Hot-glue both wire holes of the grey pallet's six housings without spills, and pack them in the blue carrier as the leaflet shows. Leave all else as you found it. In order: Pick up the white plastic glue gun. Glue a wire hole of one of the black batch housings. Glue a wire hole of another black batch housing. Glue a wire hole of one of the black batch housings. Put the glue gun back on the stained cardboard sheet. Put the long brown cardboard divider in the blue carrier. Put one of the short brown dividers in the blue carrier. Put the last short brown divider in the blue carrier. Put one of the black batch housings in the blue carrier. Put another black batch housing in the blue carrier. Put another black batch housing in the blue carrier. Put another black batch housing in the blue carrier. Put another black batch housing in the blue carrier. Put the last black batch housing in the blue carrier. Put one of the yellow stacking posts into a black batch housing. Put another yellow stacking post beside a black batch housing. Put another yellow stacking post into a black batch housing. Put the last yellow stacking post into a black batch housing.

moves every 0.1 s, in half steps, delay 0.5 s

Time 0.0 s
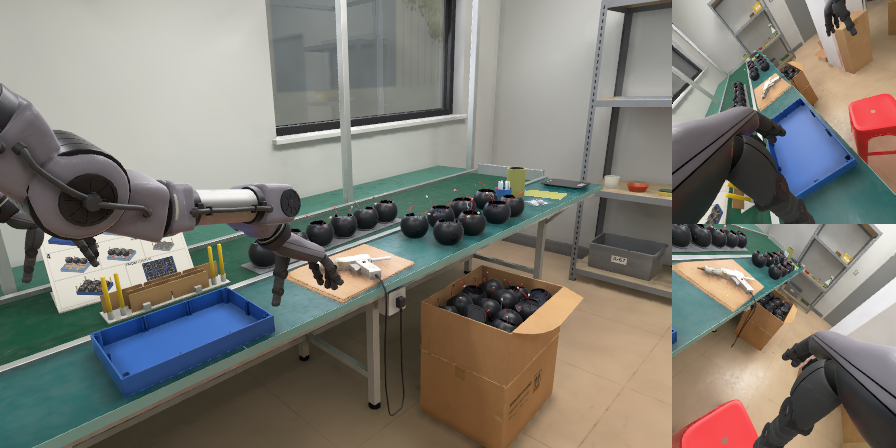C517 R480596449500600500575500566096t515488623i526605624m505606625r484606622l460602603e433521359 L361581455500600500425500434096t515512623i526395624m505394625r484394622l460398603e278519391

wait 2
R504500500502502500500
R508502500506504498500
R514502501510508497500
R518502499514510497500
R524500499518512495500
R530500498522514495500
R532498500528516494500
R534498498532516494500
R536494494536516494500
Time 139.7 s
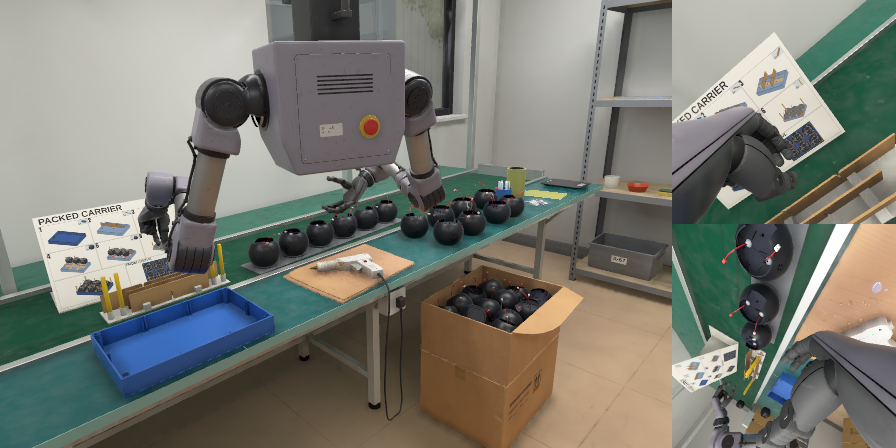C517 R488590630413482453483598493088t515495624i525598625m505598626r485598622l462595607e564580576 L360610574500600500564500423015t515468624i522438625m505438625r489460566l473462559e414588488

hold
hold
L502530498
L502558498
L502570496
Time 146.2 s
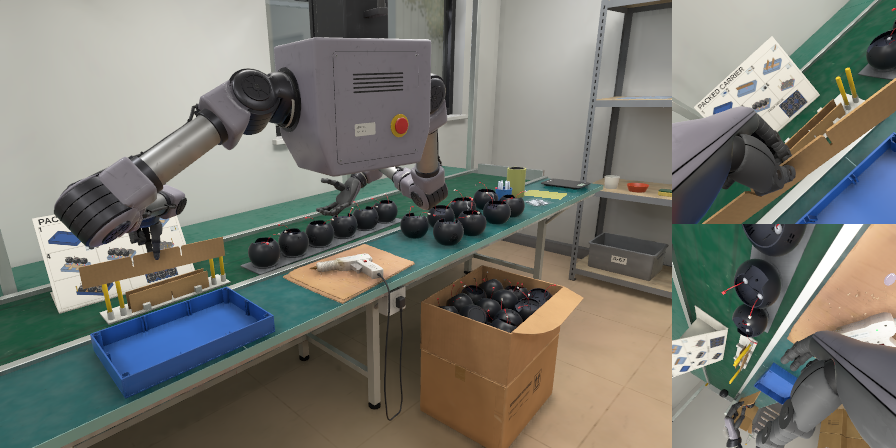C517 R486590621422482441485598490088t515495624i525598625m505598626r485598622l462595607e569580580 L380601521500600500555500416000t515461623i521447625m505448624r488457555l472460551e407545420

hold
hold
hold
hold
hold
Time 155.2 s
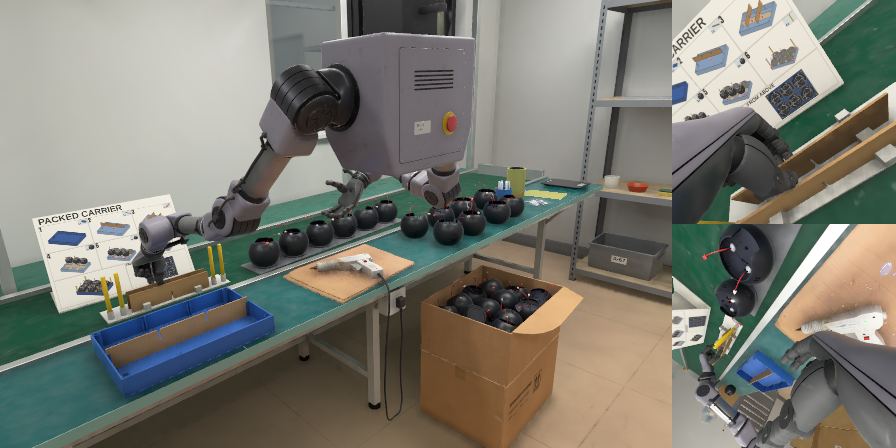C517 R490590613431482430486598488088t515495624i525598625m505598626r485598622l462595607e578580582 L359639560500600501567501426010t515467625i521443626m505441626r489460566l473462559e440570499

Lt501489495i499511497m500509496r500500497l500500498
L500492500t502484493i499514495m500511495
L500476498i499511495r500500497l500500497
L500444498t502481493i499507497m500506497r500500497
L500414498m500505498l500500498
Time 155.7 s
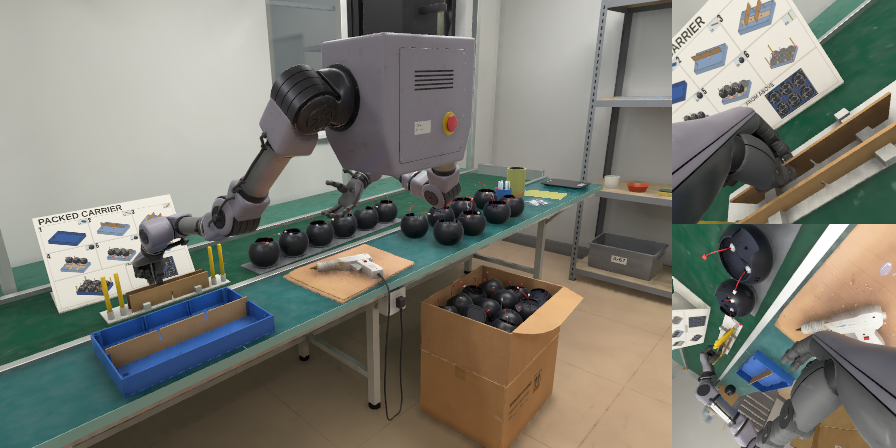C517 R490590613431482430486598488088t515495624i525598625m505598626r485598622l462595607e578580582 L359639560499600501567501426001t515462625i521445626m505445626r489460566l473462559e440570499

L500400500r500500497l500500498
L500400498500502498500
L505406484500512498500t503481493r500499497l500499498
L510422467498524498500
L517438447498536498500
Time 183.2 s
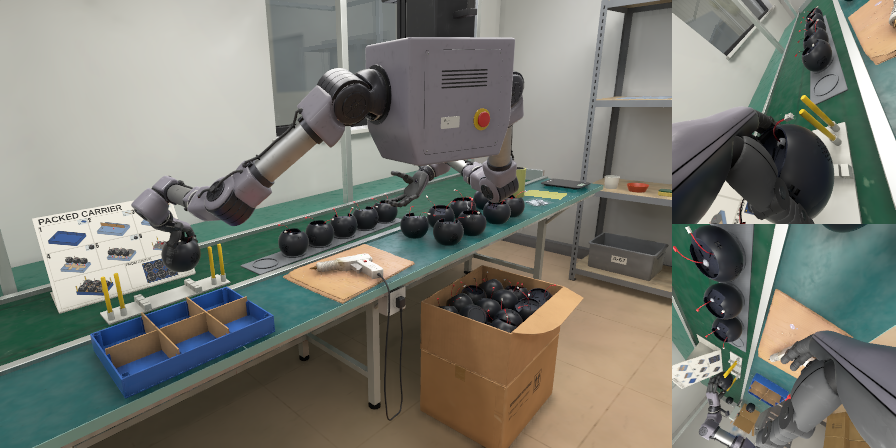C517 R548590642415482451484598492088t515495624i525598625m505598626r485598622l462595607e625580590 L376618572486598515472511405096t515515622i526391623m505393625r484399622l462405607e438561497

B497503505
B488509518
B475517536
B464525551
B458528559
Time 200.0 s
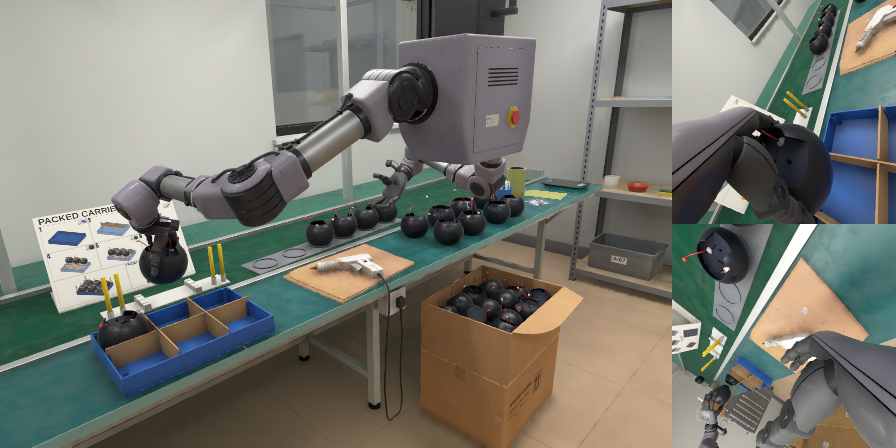C517 R531590634430482430487598489088t515495624i525598625m505598626r485598622l462595607e619580604 L389600510483598511497511401096t515512623i527389622m505389622r484396622l460399603e463544441

L504566502
L502564502
L500564500
L500562500
L502564500
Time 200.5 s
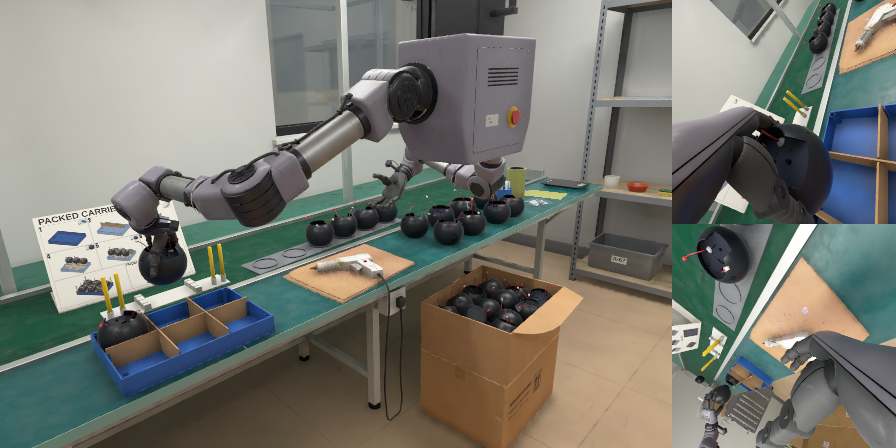C517 R531590634431482430486598488088t515495624i525598625m505598626r485598622l462595607e619580604 L388600509483598511497510401096t515512623i527389622m505390622r484396622l460399603e464546442

L500562502
L500560502
L500554500t500470502i497535507r500507502
L500542500
L498528500
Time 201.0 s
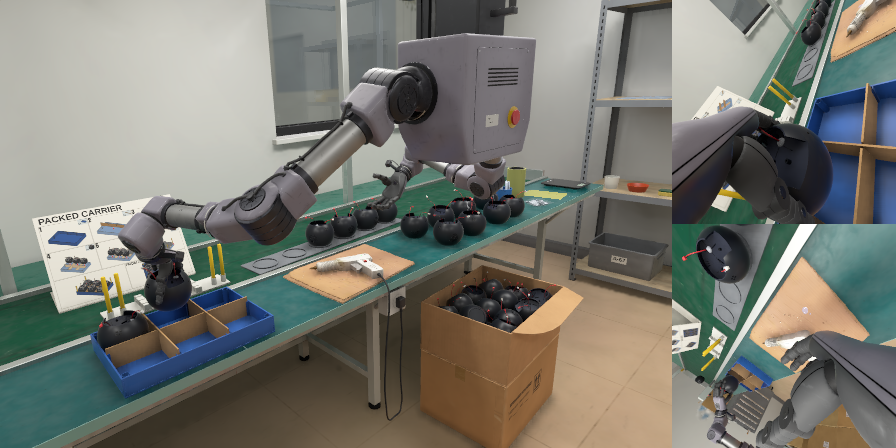C517 R531590634431482430486598488088t515495624i525598625m505598626r485598622l462595607e619580604 L389620509483598511497511401096t515512623i527389622m505390622r484396622l460399603e466557451

L498514500
Li498533507r500506501
hold
hold
Lt500485503i499517505m500505501r500503501
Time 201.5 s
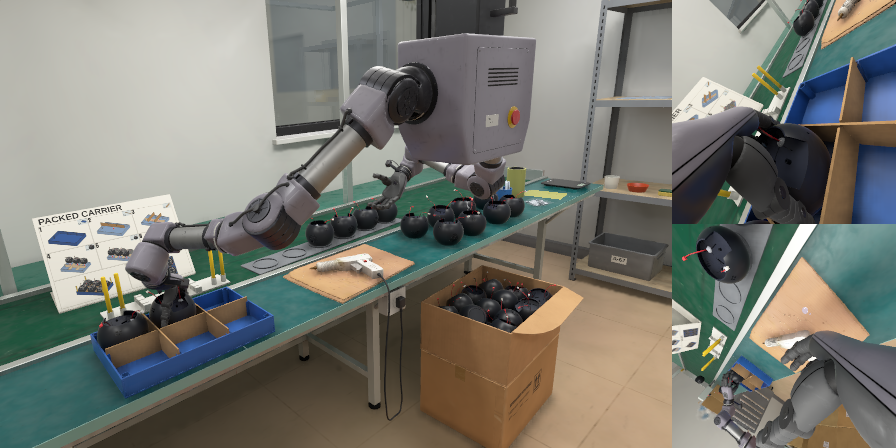C517 R531590634431482430486598488088t515495624i525598625m505598626r485598622l462595607e619580604 L389635510483598511497511401096t515512623i527389622m505390622r484397622l460399603e467563461

Lt500501500i500501500m500501500r500500501
Li500500499m500499500r500499500l500499500
Li500499500m500499499l500499499
Lt500498501i500499500m500499499r500499499l500499499
Lm500499499r500499499l500499499
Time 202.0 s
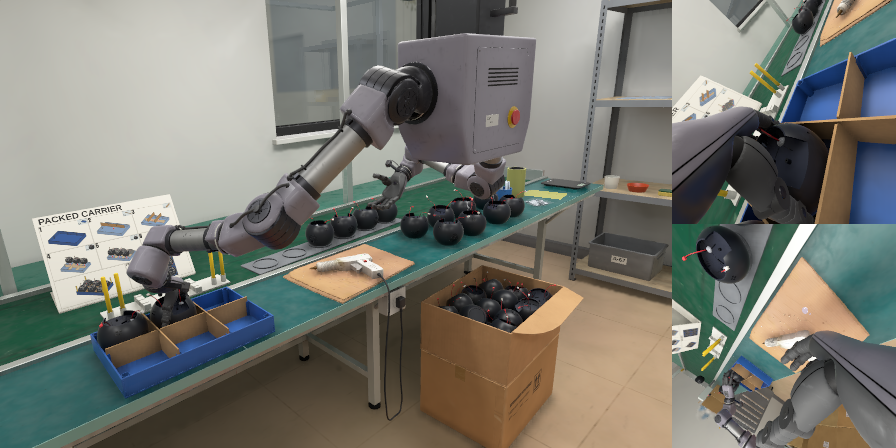C517 R531590634431482430486598488088t515495624i525598625m505598626r485598622l462595607e619580604 L389637510483598511497510401096t515512623i527389622m505390622r484397623l460399603e467564463

Lt500501499i500499498m500496497r500496497l499494496
Lt500501499l499494496
Li500498497r500498499l499496497
Lt500501500i500499500m500500501r500499500l500499499
Lt500502499i500502502r500499500
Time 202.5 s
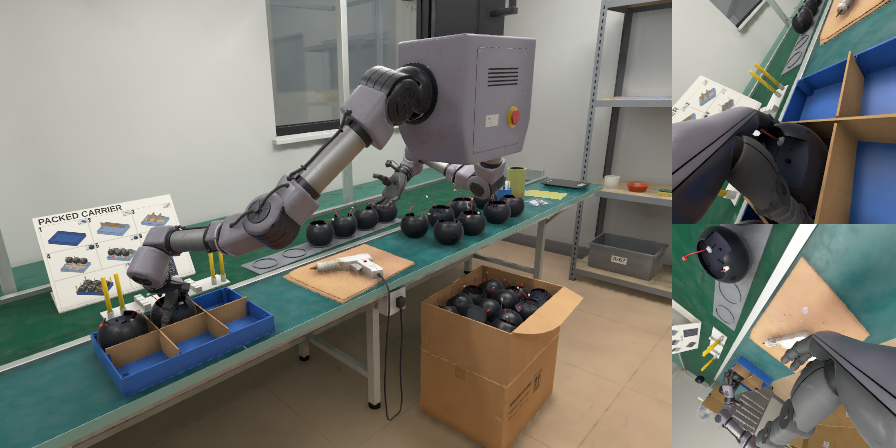C517 R531590634431482430486598488088t515495624i525598625m505598626r485598622l462595607e619580604 L389638510483598511497510401096t516516622i527384620m505388621r484395622l461400604e467564463

Li500504503r500499500l500499499
hold
L502500500i500503501
L502500500m500501501
Li500502501m500502501
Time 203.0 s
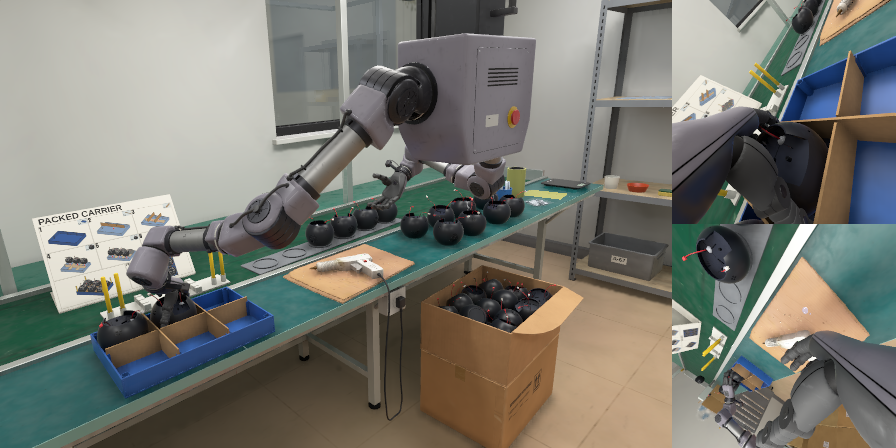C517 R531590634431482430486598488088t515495624i525598625m505598626r485598622l462595607e619580604 L389638510483598511497510401096t516518621i527383618m505384619r484391620l460398603e467564463

hold
hold
hold
L498456498t500502498i500499499m500497498r500496498l498492495
L498414500t500506497i501495496m500493495r499493495l497487491
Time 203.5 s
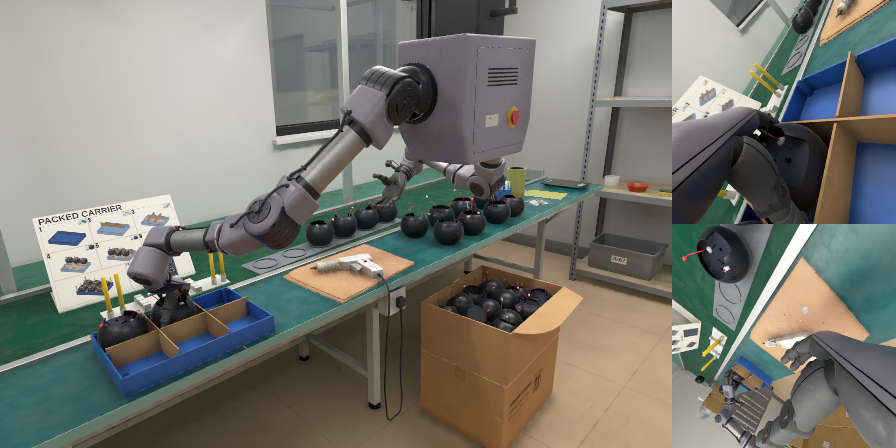C517 R531590634431482430486598488088t515495624i525598625m505598626r485598622l462595607e619580604 L389638510483598511497511401096t516519620i527387620m505384620r484390620l461401605e467564463

L500404502500498500500t500506497i501494495m500492495r499492495
L505416510500490498500i500496497m500496497
L514440529500474498500m500500501l499495496
L521470545500458500500r500499499
L528488558502448500500m500502501
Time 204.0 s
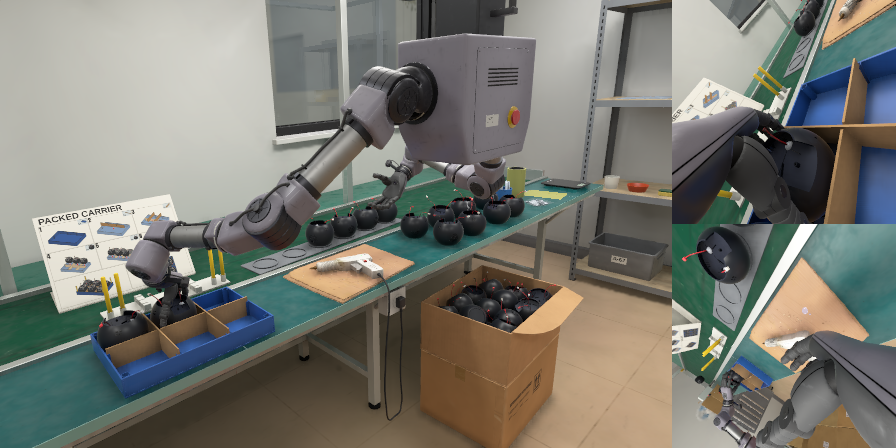C517 R531590634431482430487598488088t515495624i525598625m505598626r485598622l462595607e619580604 L389631510483598511497510401096t515520619i527387620m505384619r483388619l460397602e467563460

L532494568502442500500
L530498570502440502500m500501500
L528498570500438502500
L526498568500438502500
L526496568500438502500
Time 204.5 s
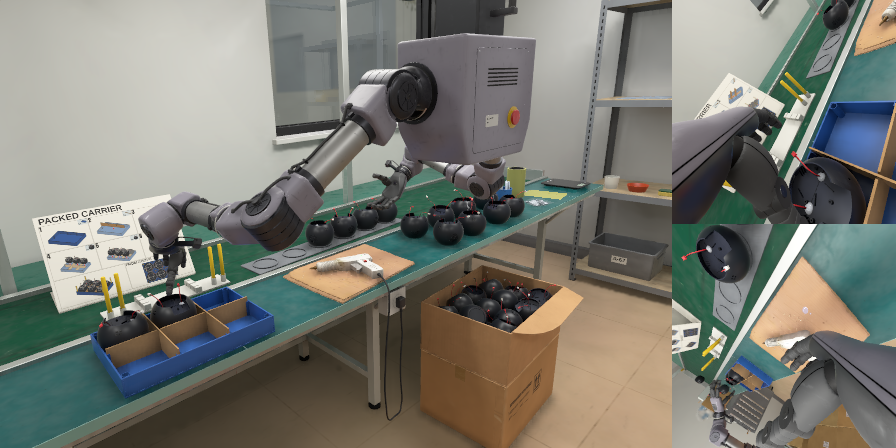C517 R531590634431482430486598488088t515495624i525598625m505598626r485598622l462595607e619580604 L392615517481598505521509403096t516524617i527382616m505380617r483381614l458387595e470558446

L528498568498440500500
L528500568498440500500t499502499
L528498570498438500500
L530498568498438500500
L530498570498438500500
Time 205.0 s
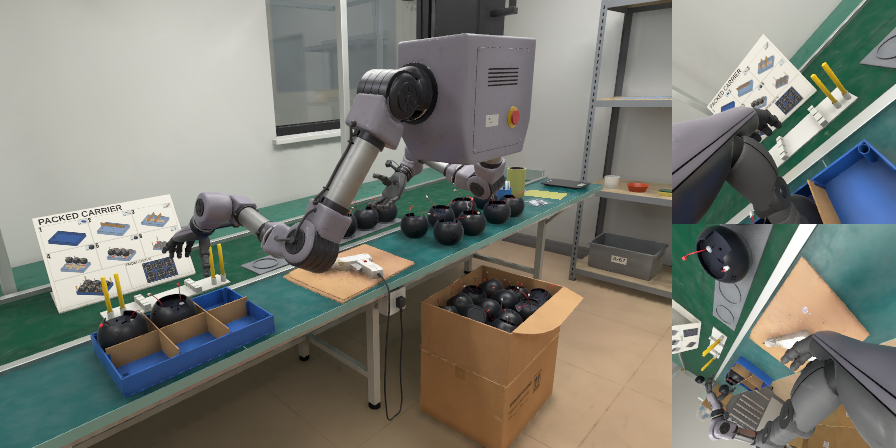C517 R531590634431482430486598488088t515495624i525598625m505598626r485598622l462595607e619580604 L399614533480598497566511426096t516524617i527382616m505381617r483381614l458386595e485579464

L528500570496440500500
L528500568496440500500
L526498564498444500500
L517496541498466500500
hold
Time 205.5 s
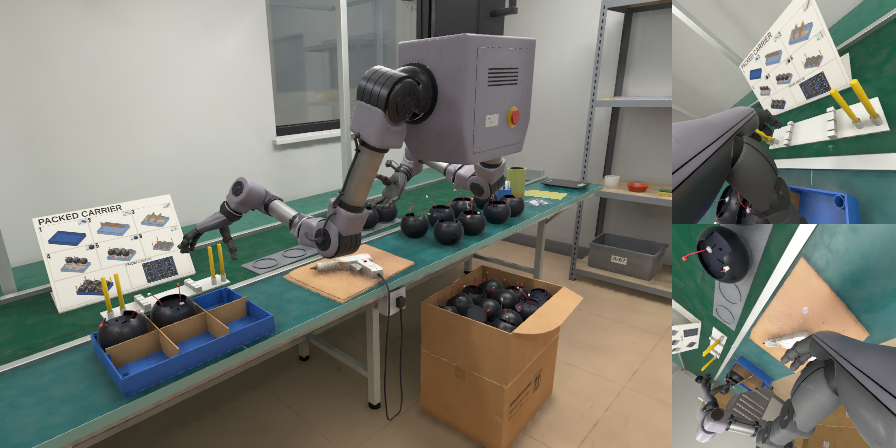C517 R531590634431482430486598488088t515495624i525598625m505598626r485598622l462595607e619580604 L407613552487598486598511481096t515524617i527382616m505381617r483381614l458386595e498586500

L502502500
hold
L500500502 B500499499
B502496492
B506492480
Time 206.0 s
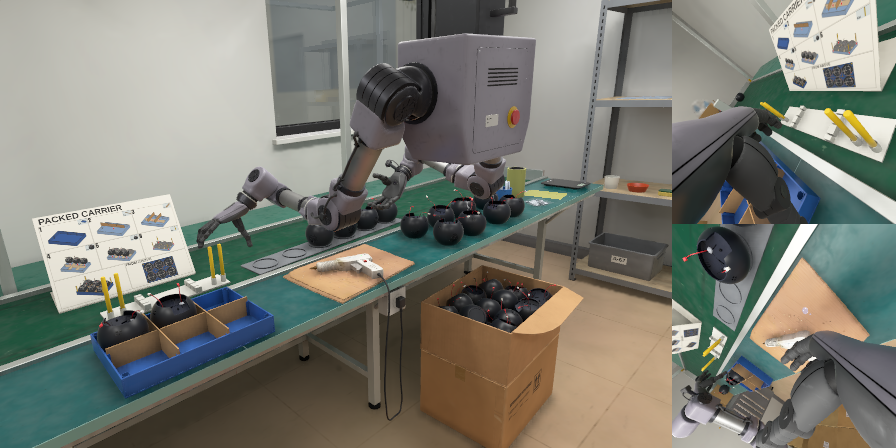C517 R531590634431482430486598488088t515495624i525598625m505598626r485598622l462595607e619580604 L413612566494598481596511524096t515524617i527382616m505381617r483381614l458386595e500577526

B509486465
B512480452
B514475441
B516472433
B517470429
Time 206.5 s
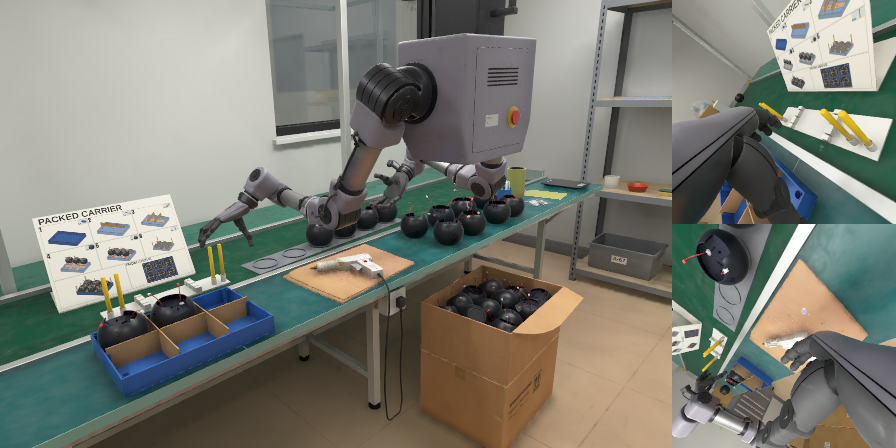C517 R533590635429482431486598488088t515495624i525598625m505598626r485598622l462595607e620580604 L414612569494598480597511522096t515524617i527382616m505381617r483381614l458386595e500577527

B517470429
B516471431
B515473435
B514475442
B512480454
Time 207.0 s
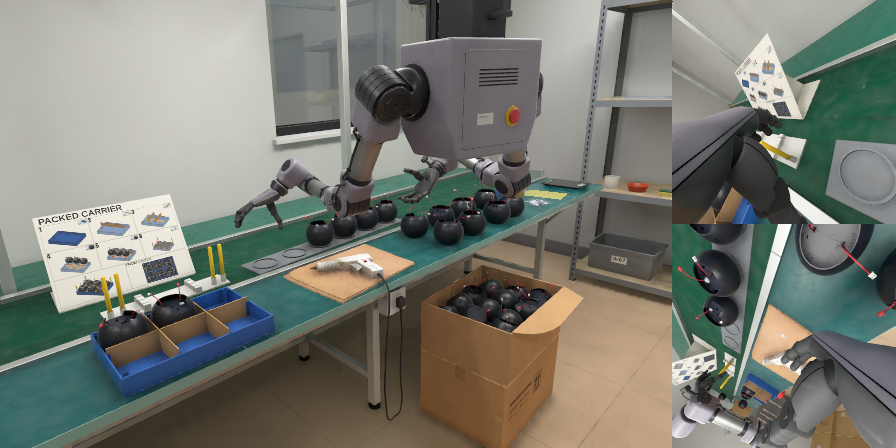C517 R565590656416482448484598492088t515495624i525598625m505598626r485598622l462595607e641580606 L435612616490598482599511501096t515524617i527382616m505381617r483381614l458386595e509577554

B508486467
B505492480
hold
hold
hold
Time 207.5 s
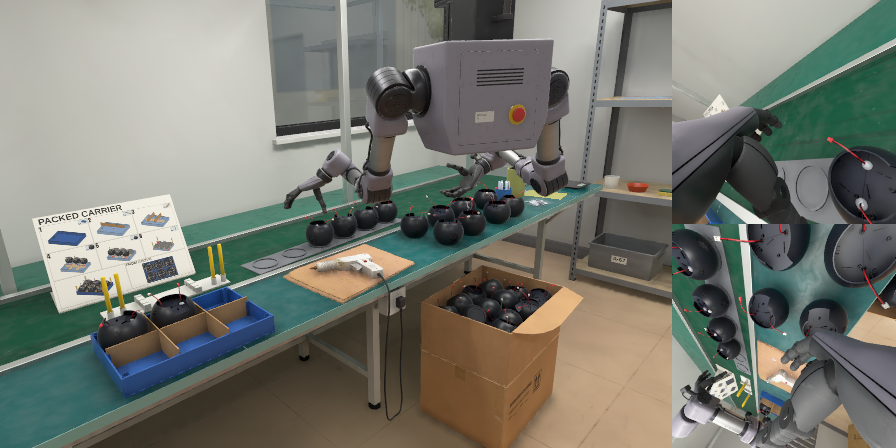C517 R607590670406483470483598496088t515495624i525598625m505598626r485598622l462595607e669580603 L471612663486598485597511477096t515524617i527382616m505381617r483381614l458386595e528577586

hold
hold
hold
hold
L500526500
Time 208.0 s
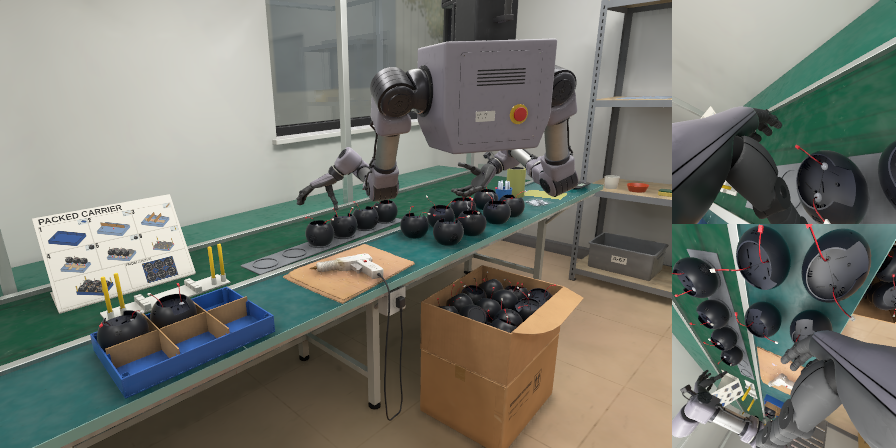C517 R615590671405482474482598497088t515495624i525598625m505598626r485598622l462595607e676580601 L479612671485598486596511473096t515524617i527382616m505381617r483381614l458386595e534577594

L500552500
L500564500
L500562500
L500560502
L500560500
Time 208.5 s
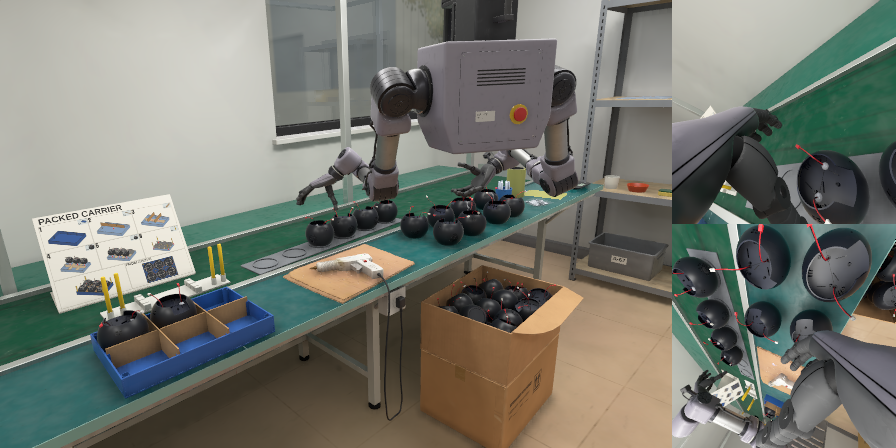C517 R615590671405482474482598497088t515495624i525598625m505598626r485598622l462595607e676580601 L479613671485598486596511473096t515524617i527382616m505381617r483381614l458386595e534577593

L500552500
L500542500t500498501i500500501m500501501r500502501l500502502
L500530500t500495502i500504503m500504503r501505503l501505504
L502520500i499505504m500502502
L502510500i499506504m500498499r500504503l501505503
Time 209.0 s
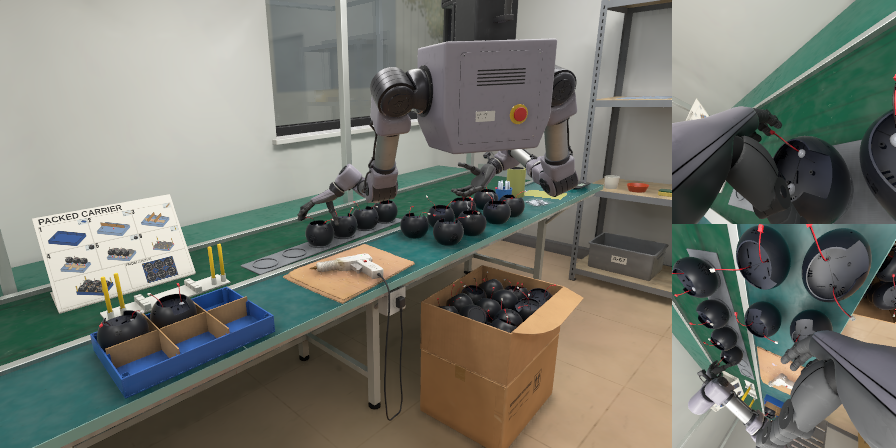C517 R615590671405482474482598497088t515495624i525598625m505598626r485598622l462595607e676580601 L479630671485598486596511473096t515524617i527382616m505381617r483381614l458386595e533577593

Lt500498501i499506503m500497498r500504503l501504503
L500500500t500498501i499505502r500504503
Li500501501r500505503l501504503
Lt500501500r501505503l501506504
Lt500491502i500508502m500504501r500501500l500500499
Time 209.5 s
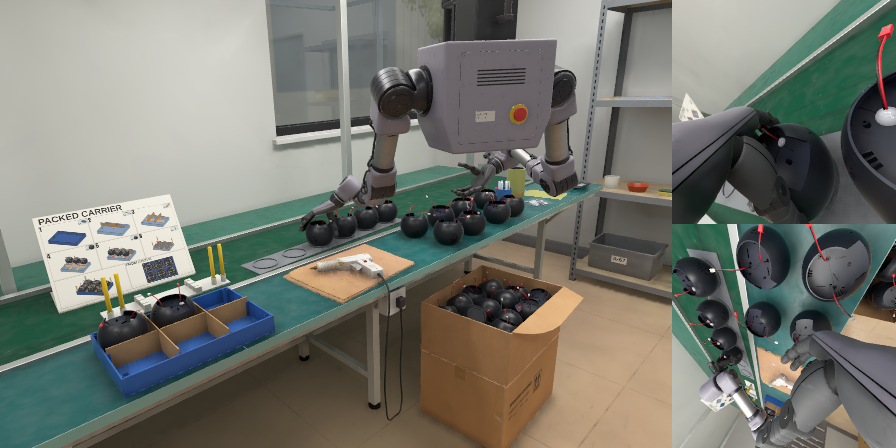C517 R615590671405482474482598497088t515495624i525598625m505598626r485598622l462595607e676580601 L479638671485598486596511473096t515520619i527385619m505384619r483385616l459391598e532576595

Lt500489503r500499499l499498498
Lt500487503i499510503m500507503r500499499l499498499
Lt500487503i500509504r500502501l500501501
Lt500487503i499510504
Lt500487503i499513504m500502501
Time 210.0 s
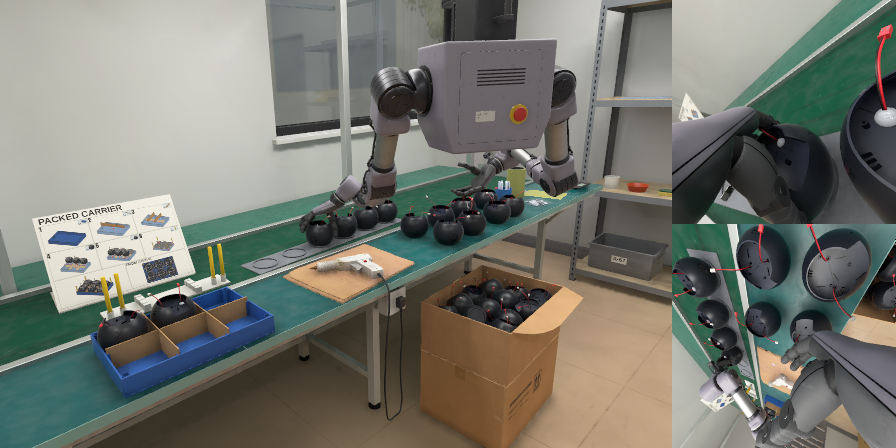C517 R615590671405482474482598497088t515495624i525598625m505598626r485598622l462595607e676580601 L479639671485598486596511473096t515518620i527388621m505381617r484392621l460398603e532576595

Li499515505
L498496498t501485503
L498484498t501483503i499515504m500502500
L496460498500502498500
L494426500t501482503i499517505m500502501
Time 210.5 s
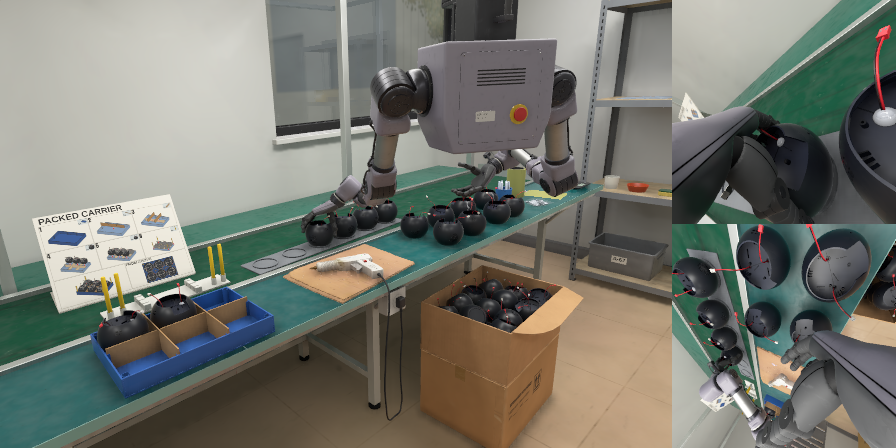C517 R615590671405482474482598497088t515495624i525598625m505598626r485598622l462595607e676580601 L479639671485598486596511473096t515514621i527389622m505388620r484393621l460397603e532576595

L477420487496508494500t501481503i499517505m500503501
L452440465493516488500
L429464444489524483500t501479503i499519505m500504501
L418474437487528479500t501478503i499520505
L418478439489530479500t501477503
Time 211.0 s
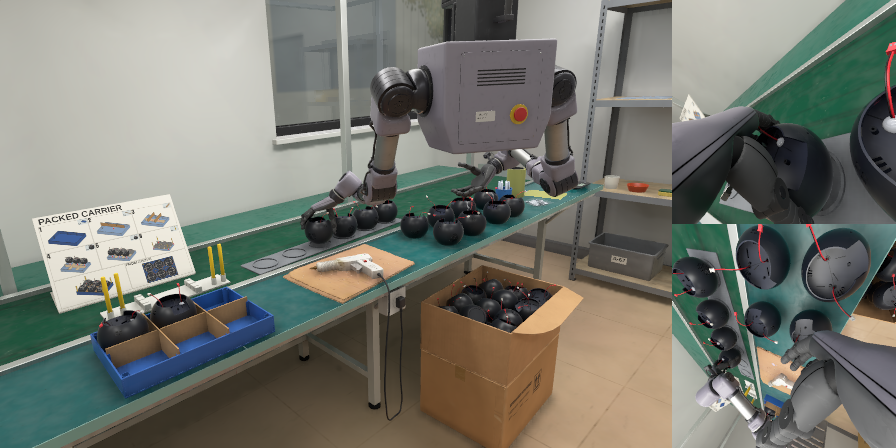C517 R615590671405482474483598497088t515495624i525598625m505598626r485598622l462595607e676580601 L479633671486598486595510472096t515513622i526390622m505389621r484394621l460397603e533577593

L418478439491532481500t502475503i499520505m500504501
L416478435493534482500
L416478437495536484500t502474503i498522506m500506501
L416476439499542486500t502473503i498523506
L416474441505546488500
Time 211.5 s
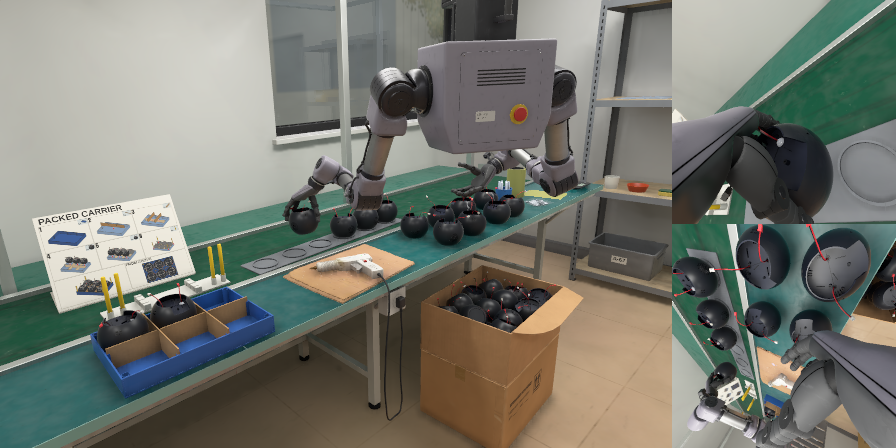C517 R615590671405482474483598497088t515495624i525598625m505598626r485598622l462595607e676580601 L463620658497598480588493454096t514512622i526390622m505390621r484394621l460397603e521581583

L417472441509548491500t502471502i498526506m500507501
L423472447510550493500t502470502i498526506m500508501
L429472456516552497500t502469502i498527506
L432470462520556501500t502468502i498528507m500509502
L444468470522556505500i498529507m500510502
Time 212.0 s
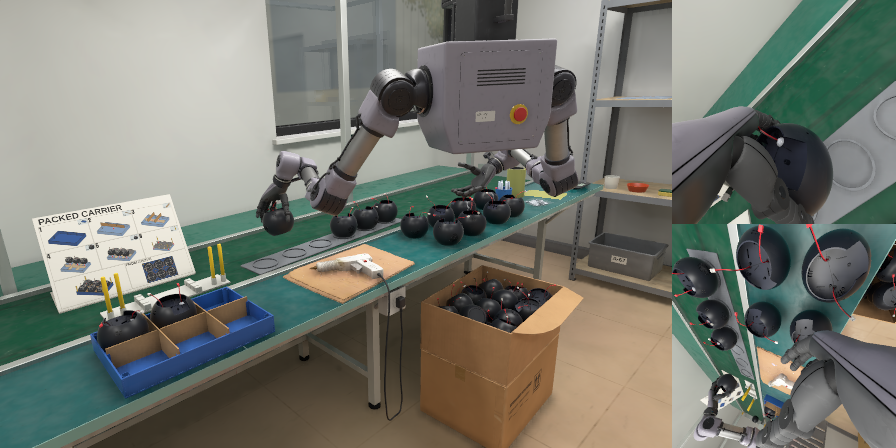C517 R615590671405482474483598497088t515495624i525598625m505598626r485598622l462595607e676580601 L441615641503597475564479426096t514512622i527389622m505389621r484394621l460397603e493577565

L457468481526556508500t502466502i498530507
L469470490527554510500
L474470496527554512500
L480476501523542511500
Lt503467502i498531507
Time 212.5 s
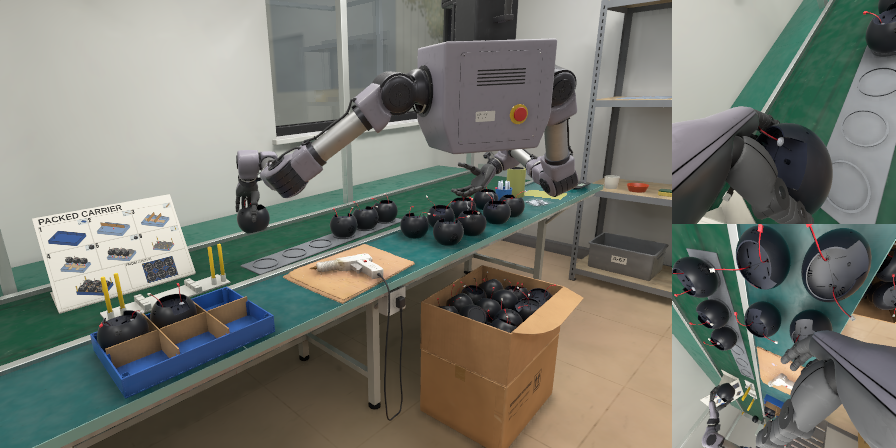C517 R615590671405482474483598497088t515495624i525598625m505598626r485598622l462595607e676580601 L421607629495599488517489402096t514511623i527388621m505388621r484394621l460397603e467556541

L496498500504504500500
L500502500500500498500
L498500500
hold
B496500503
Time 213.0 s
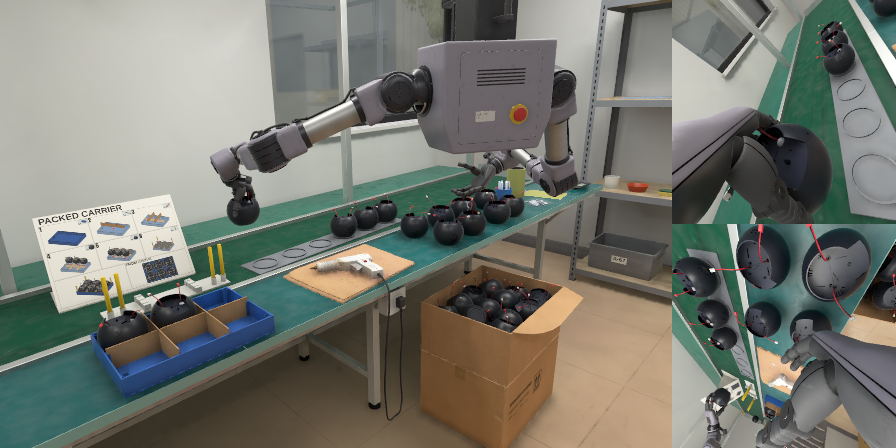C517 R615590671405482474482598497088t515495624i525598625m505598626r485598622l462595607e676580601 L414600628486598514472510405096t514511623i527389621m505389621r484394621l460397603e458538534

B486501510
B473502520
B459502530
Lt502468502i497532507m499511502 B448502538
B442502543
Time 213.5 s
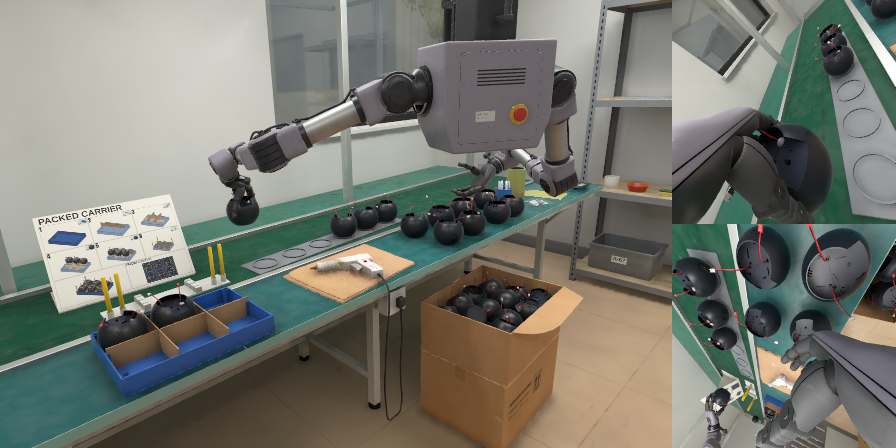C517 R615590671405482474482598497088t515495624i525598625m505598626r485598622l462595607e676580601 L414600628487598515472510405096t515511623i527389622m505389621r484394621l460397603e458538534

B440503545
B442503544
B449502538
B458501532
B471501522
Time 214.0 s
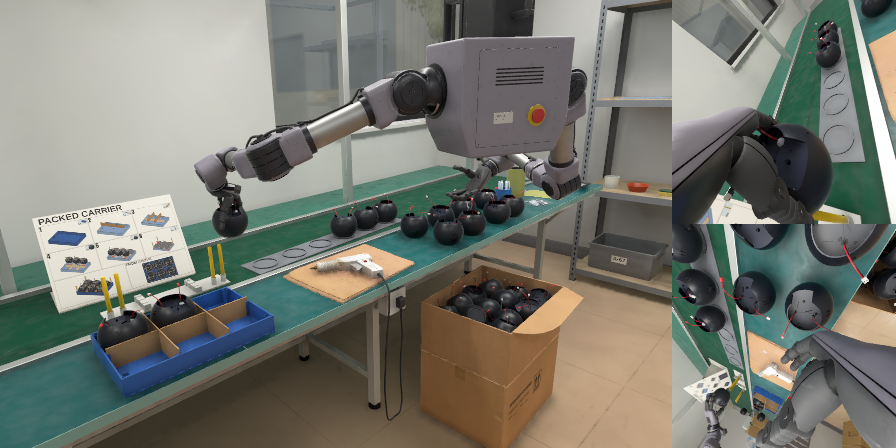C517 R605590653408482464483598495088t515495624i525598625m505598626r485598622l462595607e674580592 L410600590485598513482510402096t515511623i527389622m505389621r484394621l460397603e462538506

B484501513
hold
hold
hold
hold
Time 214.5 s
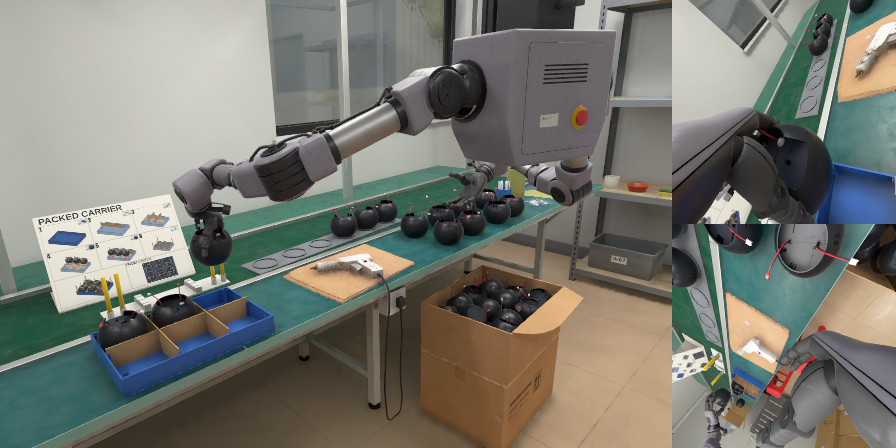C517 R595590626414482452484598492088t515495624i525598625m505598626r485598622l462595607e671580575 L412600534484598511496510401096t515511623i527389622m505389622r484394621l460397603e475538457

Lt503469502i497533506m499511502
hold
hold
L500526500
L500554498
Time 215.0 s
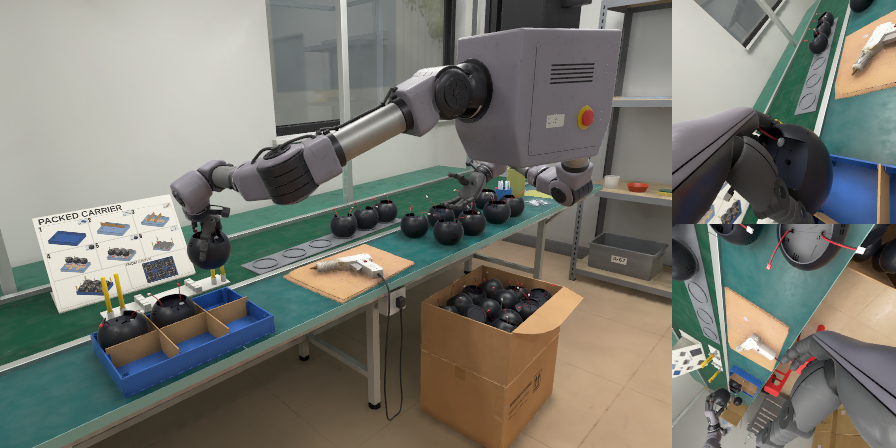C517 R594590624415482450484598492088t515495624i525598625m505598626r485598622l462595607e671580572 L412600530483598511497510401096t515511623i527389622m505389622r484394621l460397603e478538451

L502564500
L502564500
L500564498t501469502i498532506m499510501
L500562498
L500562498
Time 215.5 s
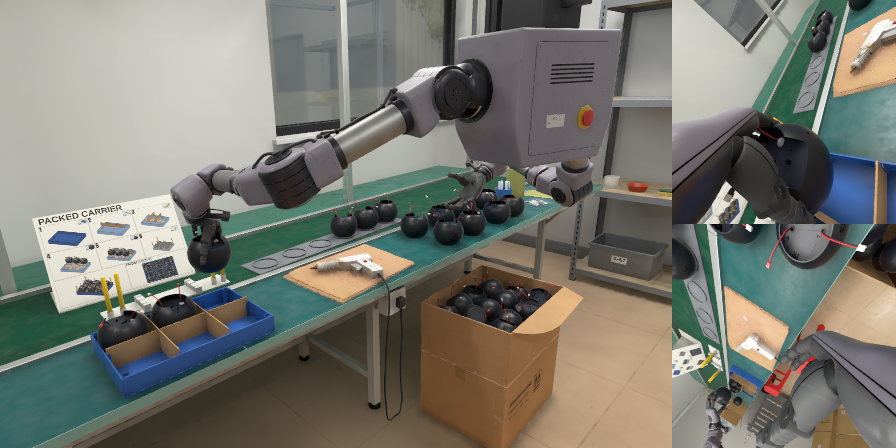C517 R594590624415482450484598492088t515495624i525598625m505598626r485598622l462595607e671580572 L412602530483598511497510401096t516512623i526390622m505389622r484394621l460397603e479540452

L500562498
L500560500
L498554500
L498542500
L500528500t500470502i498533506m499511502
